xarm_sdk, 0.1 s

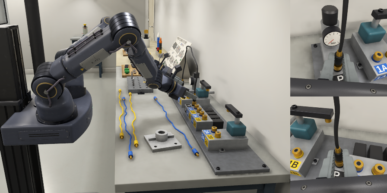R 647 -22 953, 84 26 -48, 31 -95 2, 14. L 647 229 952, 84 -27 -47, -30 -95 0, 14. Base. Camera 322 -1176 1364, 9 94 -33, 100 -9 0
right.set_servo_cartesian([647.4, -21.7, 953.5, 177.2, -61.5, 20.5])
right.set_gripper_position(108)
left.set_servo_cartesian([646.9, 229.1, 951.6, -179.5, -61.7, -18.2])
left.set_gripper_position(111)
base.move(0.0, 0.0, 0.0)

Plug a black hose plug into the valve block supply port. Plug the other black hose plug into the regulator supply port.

right.set_servo_cartesian([645.0, -22.3, 930.1, 178.0, -59.5, 19.8])
right.set_gripper_position(0)
left.set_servo_cartesian([644.6, 229.5, 930.0, -181.4, -59.9, -16.6])
left.set_gripper_position(0)
base.move(0.0, 0.2, 0.0)
